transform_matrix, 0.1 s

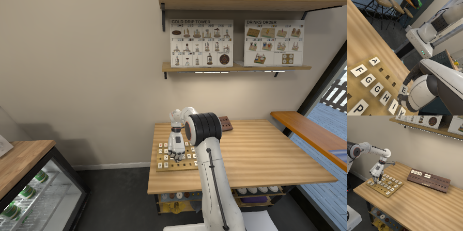R 556 97 87, 3 20 -98, -99 -13 -6, 17, tips 22 40 176, 21 94 178, 9 63 90, -14 59 80, -31 59 73. Base. Camera 30 151 805, 82 -6 -56, -7 -100 0
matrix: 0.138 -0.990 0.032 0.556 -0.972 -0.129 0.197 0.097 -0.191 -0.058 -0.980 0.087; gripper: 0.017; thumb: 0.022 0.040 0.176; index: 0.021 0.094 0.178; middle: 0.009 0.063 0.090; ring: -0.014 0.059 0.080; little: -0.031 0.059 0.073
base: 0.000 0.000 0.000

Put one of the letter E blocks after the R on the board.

matrix: 0.319 -0.945 0.070 0.581 -0.871 -0.263 0.414 0.069 -0.373 -0.193 -0.907 0.095; gripper: 0.003; thumb: 0.023 0.051 0.174; index: 0.024 0.083 0.175; middle: 0.009 0.064 0.090; ring: -0.014 0.060 0.080; little: -0.030 0.059 0.073
base: 0.000 0.000 0.001
